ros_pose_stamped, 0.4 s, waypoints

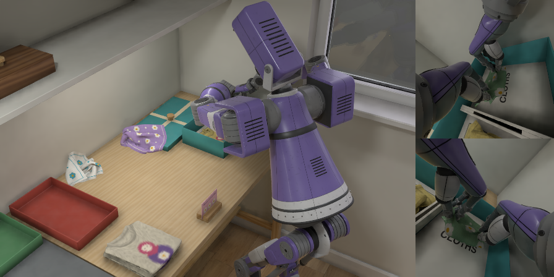R 667 -225 62, 9 2 -100, 92 38 9, 0, tips 17 34 124, 21 49 125, 7 49 125, -13 47 122. L 633 -148 62, 3 -7 -100, -89 46 -6, 0, tips 15 -39 125, 21 -54 127, 4 -51 126, -13 -47 122. Base. Camera -1069 991 1281, 71 -43 -55, -52 -86 0
right_pose: {position: {x: 0.6674, y: -0.2250, z: 0.0616}, orientation: {x: 0.554, y: 0.831, z: 0.034, w: 0.030}}
right_gripper: {position: 0.0001}
right_thumb: {thumb_x: 0.0165, thumb_y: 0.0341, thumb_z: 0.1243}
right_index: {index_x: 0.0212, index_y: 0.0492, index_z: 0.1253}
right_middle: {middle_x: 0.0066, middle_y: 0.0491, middle_z: 0.1250}
right_ring: {ring_x: -0.0126, ring_y: 0.0471, ring_z: 0.1218}
left_pose: {position: {x: 0.6325, y: -0.1479, z: 0.0625}, orientation: {x: 0.518, y: -0.855, z: 0.037, w: 0.007}}
left_gripper: {position: 0.0000}
left_thumb: {thumb_x: 0.0148, thumb_y: -0.0388, thumb_z: 0.1253}
left_index: {index_x: 0.0208, index_y: -0.0542, index_z: 0.1267}
left_middle: {middle_x: 0.0043, middle_y: -0.0515, middle_z: 0.1257}
left_ring: {ring_x: -0.0126, ring_y: -0.0469, ring_z: 0.1216}
base: {forward: 0.0000, left: 0.0000, turn_left: 0.000}

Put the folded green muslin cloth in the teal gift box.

right_pose: {position: {x: 0.6416, y: -0.2365, z: 0.0417}, orientation: {x: 0.554, y: 0.832, z: 0.020, w: 0.021}}
right_gripper: {position: 0.0000}
right_thumb: {thumb_x: 0.0190, thumb_y: 0.0665, thumb_z: 0.1094}
right_index: {index_x: 0.0185, index_y: 0.0282, index_z: 0.1149}
right_middle: {middle_x: 0.0051, middle_y: 0.0410, middle_z: 0.1202}
right_ring: {ring_x: -0.0126, ring_y: 0.0476, ring_z: 0.1218}
left_pose: {position: {x: 0.6067, y: -0.1593, z: 0.0413}, orientation: {x: 0.519, y: -0.854, z: 0.033, w: 0.023}}
left_thumb: {thumb_x: 0.0195, thumb_y: -0.0746, thumb_z: 0.1077}
left_index: {index_x: 0.0188, index_y: -0.0310, index_z: 0.1165}
left_middle: {middle_x: 0.0049, middle_y: -0.0413, middle_z: 0.1205}
left_ring: {ring_x: -0.0126, ring_y: -0.0476, ring_z: 0.1216}
base: {forward: 0.0000, left: 0.0001, turn_left: 0.000}
